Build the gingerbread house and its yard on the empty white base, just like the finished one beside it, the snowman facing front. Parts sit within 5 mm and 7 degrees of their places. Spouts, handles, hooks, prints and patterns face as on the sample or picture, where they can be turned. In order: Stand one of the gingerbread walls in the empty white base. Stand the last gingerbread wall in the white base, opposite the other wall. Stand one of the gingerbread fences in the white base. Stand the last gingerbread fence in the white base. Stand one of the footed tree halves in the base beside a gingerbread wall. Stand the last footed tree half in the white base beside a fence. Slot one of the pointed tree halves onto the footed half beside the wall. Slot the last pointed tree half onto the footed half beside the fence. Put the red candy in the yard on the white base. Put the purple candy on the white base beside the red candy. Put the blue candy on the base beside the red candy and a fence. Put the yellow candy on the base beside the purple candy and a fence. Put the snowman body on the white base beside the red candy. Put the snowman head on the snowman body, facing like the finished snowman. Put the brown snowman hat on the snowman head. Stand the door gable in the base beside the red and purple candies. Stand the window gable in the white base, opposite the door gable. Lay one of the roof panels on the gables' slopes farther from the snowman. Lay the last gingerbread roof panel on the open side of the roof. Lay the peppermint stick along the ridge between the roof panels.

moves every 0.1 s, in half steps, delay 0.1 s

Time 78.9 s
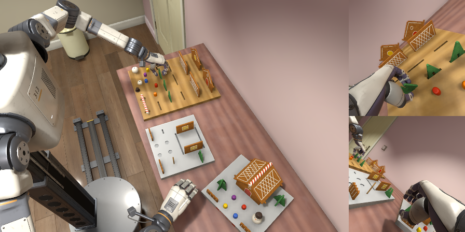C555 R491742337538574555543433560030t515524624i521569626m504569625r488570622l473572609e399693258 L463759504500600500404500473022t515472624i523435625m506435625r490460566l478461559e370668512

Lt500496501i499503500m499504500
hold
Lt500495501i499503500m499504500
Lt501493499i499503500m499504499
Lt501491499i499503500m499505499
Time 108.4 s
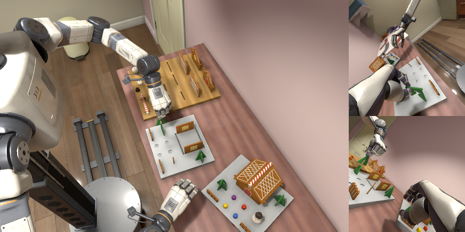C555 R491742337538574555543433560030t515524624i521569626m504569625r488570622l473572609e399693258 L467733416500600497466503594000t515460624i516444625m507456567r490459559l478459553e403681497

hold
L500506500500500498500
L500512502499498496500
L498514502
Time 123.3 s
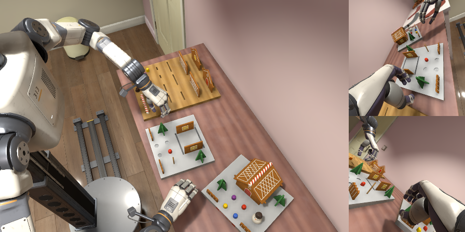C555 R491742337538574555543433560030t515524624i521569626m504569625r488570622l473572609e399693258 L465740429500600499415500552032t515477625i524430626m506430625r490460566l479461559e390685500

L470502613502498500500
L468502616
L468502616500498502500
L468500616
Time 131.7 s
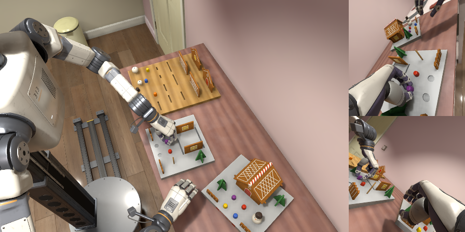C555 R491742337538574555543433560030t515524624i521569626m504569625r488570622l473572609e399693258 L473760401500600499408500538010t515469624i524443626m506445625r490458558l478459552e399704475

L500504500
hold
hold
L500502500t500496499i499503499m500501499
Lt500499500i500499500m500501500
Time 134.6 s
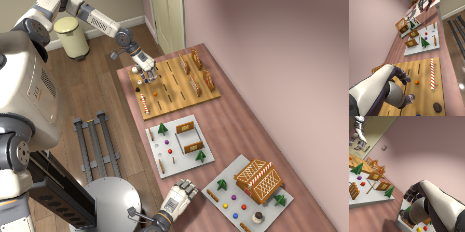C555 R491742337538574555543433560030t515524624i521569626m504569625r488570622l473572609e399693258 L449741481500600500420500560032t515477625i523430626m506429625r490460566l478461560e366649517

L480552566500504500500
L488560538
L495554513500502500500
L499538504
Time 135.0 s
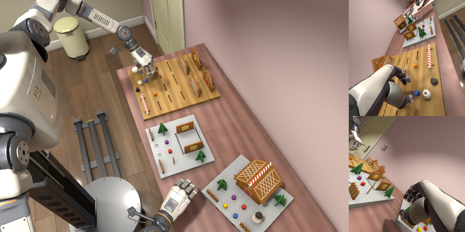C555 R491742337538574555543433560030t515524624i521569626m504569625r488570622l473572609e399693258 L445750495500600500422500563032t515477625i523430626m506429625r490460566l478461560e365651516

L500520498
L500508498
hold
L500502500
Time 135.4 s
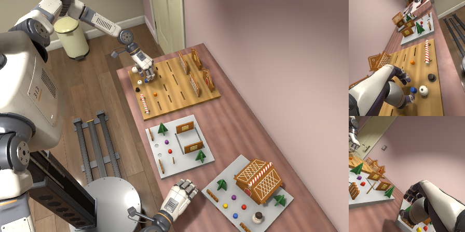C555 R491742337538574555543433560030t515524624i521569626m504569625r488570622l473572609e399693258 L445755496500600500422500563032t515477625i523430626m506429625r490460566l478461560e366654516

hold
hold
hold
L498512498t500494500i500507500m500505500
L498524498
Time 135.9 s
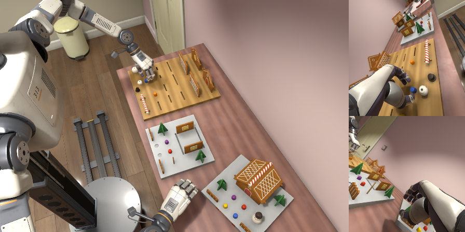C555 R491742337538574555543433560030t515524624i521569626m504569625r488570622l473572609e399693258 L445755496500600500422500563032t515477625i523430626m506429625r490460566l478461560e366654516

L498528498t500494500i500507500m500505500
L500524500t500495500i500507500m500505500
Lt500495500i500507500m500505500
L500506500t500495500i500507500m500505500
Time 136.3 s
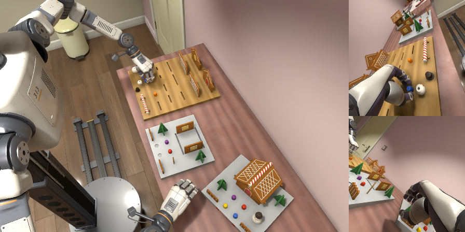C555 R491742337538574555543433560030t515524624i521569626m504569625r488570622l473572609e399693258 L445760496500600500422500563018t515470625i523438626m506435625r490460566l478461560e367658515

Lt500495500i500508499m500506500
Lt500500499i500502499m500505500
Lt500500499
Lt501491498i499505499m500501499l501500499
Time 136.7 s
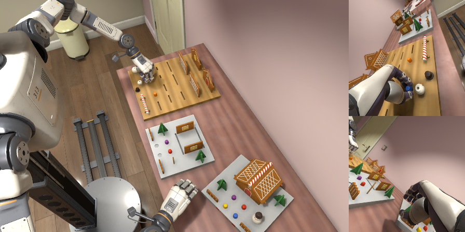C555 R491742337538574555543433560030t515524624i521569626m504569625r488570622l473572609e399693258 L445761496500600500422500563011t515469625i524444626m506441626r490460566l478461560e367658515

Lt501488498i499506499m500501499r500500497l501500497
L500492500t501490498
L500476500t501492498m500502499r500500497
L500464500m500503498r500500497l500500498
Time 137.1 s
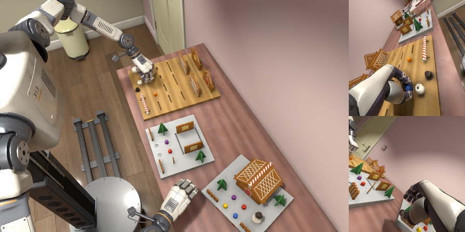C555 R491742337538574555543433560030t515524624i521569626m504569625r488570622l473572609e399693258 L445760496500600500422500563010t514467625i524443627m507441626r490460564l479461557e367658515

L500460500
L500468500
Lr500499499l500499499
L502496500
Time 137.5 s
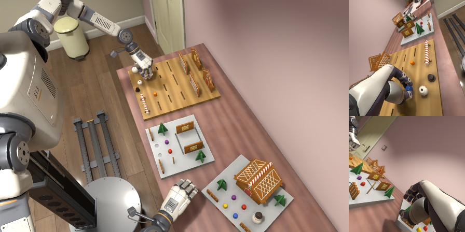C555 R491742337538574555543433560030t515524624i521569626m504569625r488570622l473572609e399693258 L444753496500600500422500563010t514467625i524444627m507441625r490460561l479461555e365653516

hold
hold
hold
L501480494
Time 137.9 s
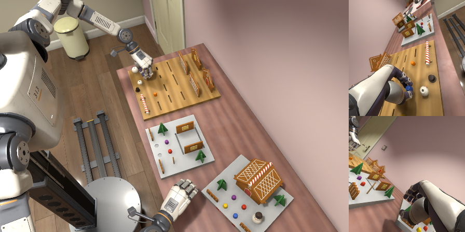C555 R491742337538574555543433560030t515524624i521569626m504569625r488570622l473572609e399693258 L445753496500600500422500563010t514467625i524444627m507441625r490459560l478460555e365653516

L502462481
L509450455
L511456430
L517466408500498500500
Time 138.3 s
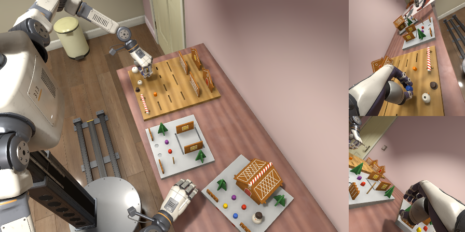C555 R491742337538574555543433560030t515524624i521569626m504569625r488570622l473572609e399693258 L446745490500600500422500563010t514467625i524444627m507441625r490459560l478460555e364649516

L518478396500496502500
L521488391498496500500
L521494389498496500500
L519498391500496500500t503492498i499506498r500499499e537550490
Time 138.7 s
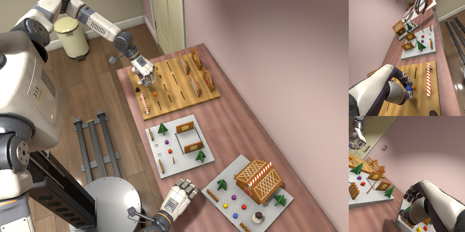C555 R491742337538574555543433560030t515524624i521569626m504569625r488570622l473572609e399693258 L450741469500600500421500562010t514467625i524444627m507441625r490459560l478460555e367652516

L519500389500496500500e542558485
L521500389500496500500e544568478
L519500391500494500500e546576469
L519502391500494500500
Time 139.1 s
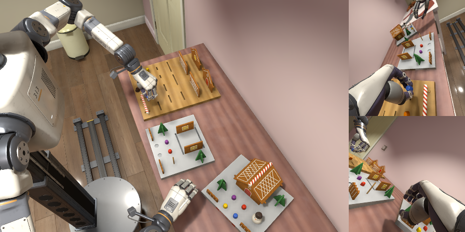C555 R491742337538574555543433560030t515524624i521569626m504569625r488570622l473572609e399693258 L454741447500600500420500560010t515467625i525444627m507441625r490458560l478460555e375663513

L519500391
L521500391498496500500t501492498i498506498l500500499
L520500387498496500500
L521500389500496500500t501491498
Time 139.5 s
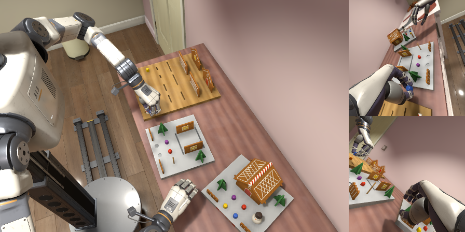C555 R491742337538574555543433560030t515524624i521569626m504569625r488570622l473572609e399693258 L458741425499600499418500557010t515467625i525444627m507441625r490458560l478460554e385679505

L519502389500496500500r500500499
L519506389500496500500
L517514392500496500500t502491497e555558414
L518526398i498507497
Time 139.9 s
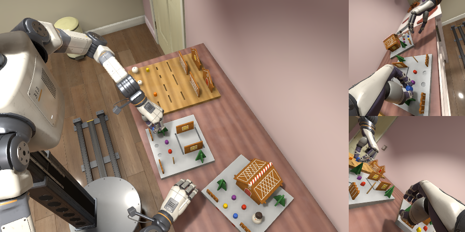C555 R491742337538574555543433560030t515524624i521569626m504569625r488570622l473572609e399693258 L462742403499600499416500555010t515467625i524444627m507441625r490458559l478460554e396695489

L516538406500498500500l501499499
L511552430
L507560457t502490498r500499499
L502554483i499507498
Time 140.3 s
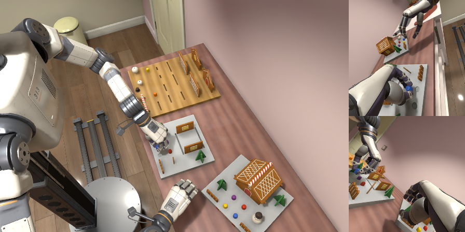C555 R492742337538574555543433560030t515524624i521569626m504569625r488570622l473572609e399693258 L465751386498600499416499553010t515467625i524444626m507441625r490458559l479459553e404704473

L499540496
L500520502
hold
hold
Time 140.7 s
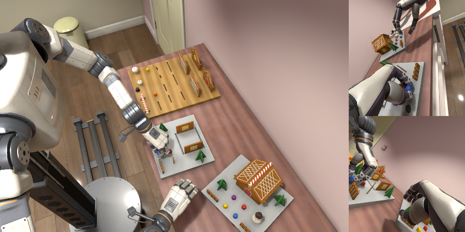C555 R491742337538574555543433560030t515524624i521569626m504569625r488570622l473572609e399693258 L465758385499600499416499554010t515467625i525444626m507441625r490457558l479459553e402706470

hold
hold
L500506500
L502512500
L502514500
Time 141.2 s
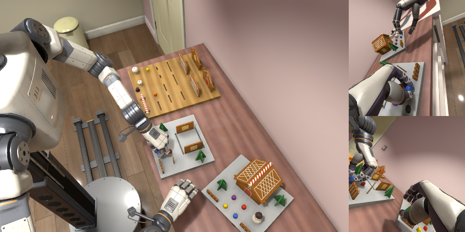C555 R491742337538574555543433560030t515524624i521569626m504569625r488570622l473572609e399693258 L465758385499600499416500554010t515467625i525444626m507441625r490457558l479459553e402707470

L500512500
L500512500
L500510500
L500506500
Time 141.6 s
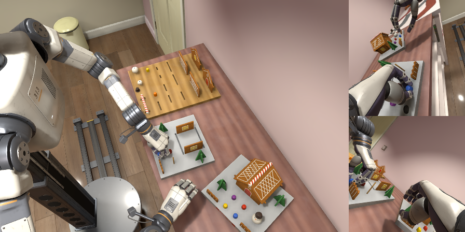C555 R491742337538574555543433560030t515524624i521569626m504569625r488570622l473572609e399693258 L465761385499600499416499554010t515467625i525444626m507441625r490457558l479459553e402707469

L500504500
hold
L500504502500500502500
hold
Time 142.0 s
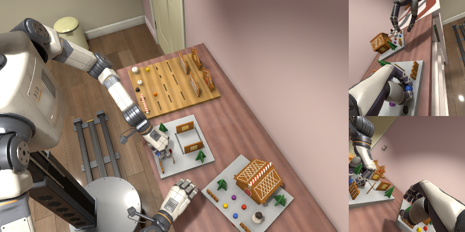C555 R491742337538574555543433560030t515524624i521569626m504569625r488570622l473572609e399693258 L465761385499600499416500554010t515467625i525444626m507441625r490457558l479459553e402707469

hold
Lt502492498i498505499m500502500
L498502500t501497500i499502500m500501500
Lt500501500i500499500m500499500
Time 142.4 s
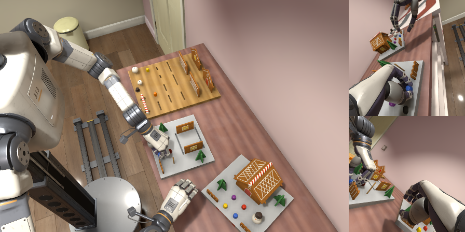C555 R491742337538574555543433560030t515524624i521569626m504569625r488570622l473572609e399693258 L465761385498600499416499554010t515467625i525444626m507441625r490457558l479459553e402707469

L500498502t500503500i500497500m500497500
L500486502t500505500i500494500m500494500
L500468502t501511499i500483499m500487500r500502503l500502502
L500444508t500507499i500487499m500492500r500502504l500501504
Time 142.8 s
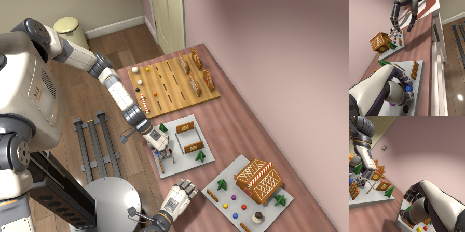C555 R491742337538574555543433560030t515524624i521569626m504569625r488570622l473572609e399693258 L465760385498600499416499554016t515471625i524441627m507438625r490457558l479459553e402707469

L497430523i500492499r500501503e511474530
L493426553t500500499r500500502l500500502e502464555
L489436580500498500500t500499500r500500502l500500502e486456575
L486454602
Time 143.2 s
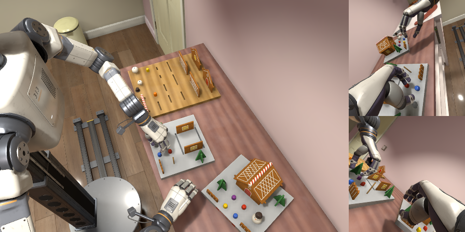C555 R491742337538574555543433560030t515524624i521569626m504569625r488570622l473572609e399693258 L464747389499600499416499554033t515477624i524429626m507430625r490459562l479460556e403703475

L483470610r500500502l500500502
L484486614r500500502
L485494616500498500500i499501500
L485500618r500500502l500501501
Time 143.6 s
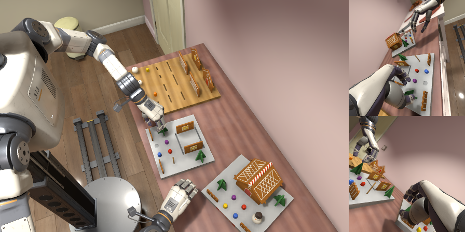C555 R491742337538574555543433560030t515524624i521569626m504569625r488570622l473572609e399693258 L461740411499600499415500553032t515477625i524429626m507430625r490459564l478460558e395692493

L482502615
L483500618502498500500
L482500615l501500500
L485500616
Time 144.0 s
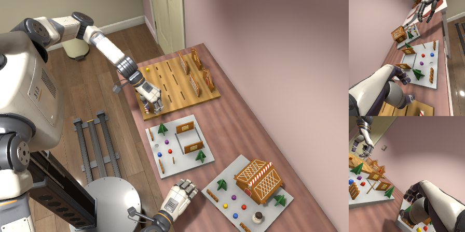C555 R491742337538574555543433560030t515524624i521569626m504569625r488570622l473572609e399693258 L458740434499600499414500552032t515477625i523430626m507430625r490459566l478461559e382677507

L485500618500498500500
L484502614
L484502614
L483500618
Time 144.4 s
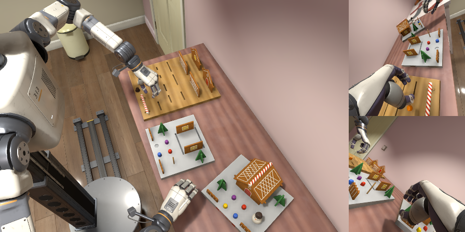C555 R491742337538574555543433560030t515524624i521569626m504569625r488570622l473572609e399693258 L454740457499600499414500551032t515477625i523430626m507430625r490459566l479461559e372661514

L485500616500498500500
L484500614
L484502614502498500500
L482504615
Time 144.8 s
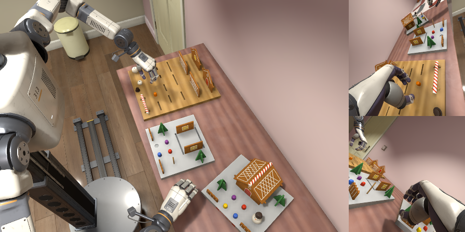C555 R491742337538574555543433560030t515524624i521569626m504569625r488570622l473572609e399693258 L451740481500600499413500550032t515477625i523430626m507430625r490459566l479461559e365649517

L482508615
L484518612500500500500
L486532605
L489548580
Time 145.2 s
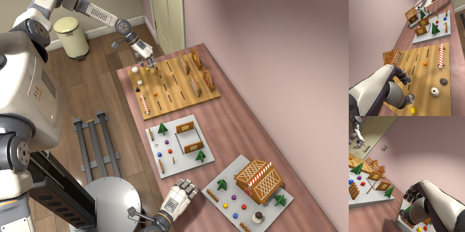C555 R491742337538574555543433560030t515524624i521569626m504569625r488570622l473572609e399693258 L447742504500600500413500549032t515477625i523430626m507430625r490459566l479461559e363645517

L491558553500500500500
L497552525
L500540508
L500522500
